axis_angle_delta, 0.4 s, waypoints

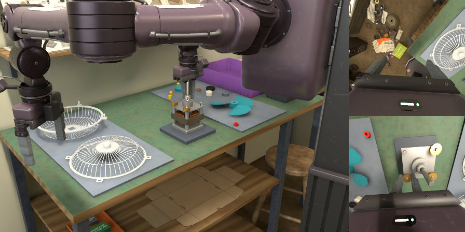R 453 -153 125, -1 0 -100, 23 97 0, 22. L 443 462 196, 0 0 -100, 33 -95 0, 110. Base. Camera -218 866 589, 54 -74 -41, -81 -58 -1

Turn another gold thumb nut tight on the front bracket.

right position: 0.1 0.0 0.0; rotation: -0.65 0.59 0.48 0.1; gripper: 3.7
left position: 0.0 0.0 0.0
base: 0.0 0.0 0.0
